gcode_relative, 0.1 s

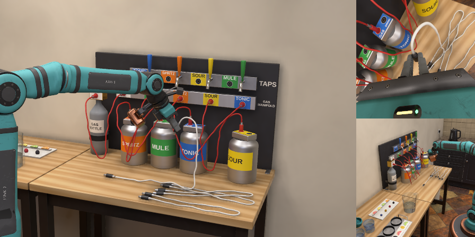R 552 -508 1018, 38 -44 -81, -87 -46 -16, 14. Camera -1212 -557 1493, 97 2 -24, 3 -100 3

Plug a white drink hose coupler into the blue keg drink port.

G91 G1 X18.2 Y-9.7 Z5.8 A-3.4 B-0.6 C1.9 S0.0
